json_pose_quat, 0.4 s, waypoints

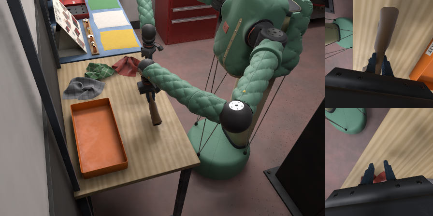R 568 -139 963, 0 14 -99, 64 76 11, 28. L 647 169 983, -11 0 -99, 99 0 -11, 16. Base. Camera 966 1176 2011, -25 -65 -72, -95 31 5
{"right": {"position": [0.568, -0.139, 0.963], "rotation": [0.022, -0.340, -0.938, -0.066], "gripper": 0.028}, "left": {"position": [0.647, 0.169, 0.983], "rotation": [0.039, -0.707, -0.706, 0.038], "gripper": 0.016}, "base": [0.000, 0.000, 0.000]}

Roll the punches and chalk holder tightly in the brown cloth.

{"left": {"position": [0.667, 0.207, 0.989], "rotation": [0.058, -0.705, -0.704, 0.059], "gripper": 0.000}}
